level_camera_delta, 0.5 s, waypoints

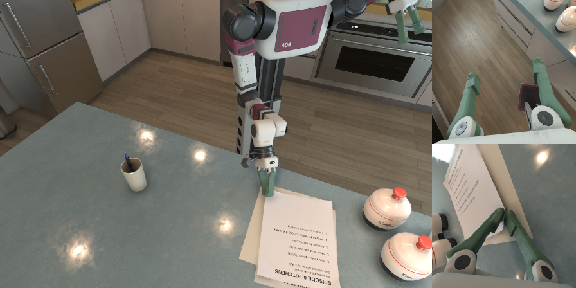R 158 739 498, 9 75 -66, -36 64 68, 1. L 627 372 851, 40 78 -47, -77 1 -64, 100. Camera 761, -1 71 70, 100 2 0

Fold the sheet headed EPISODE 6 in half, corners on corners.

R482476509500502500499 L500500500
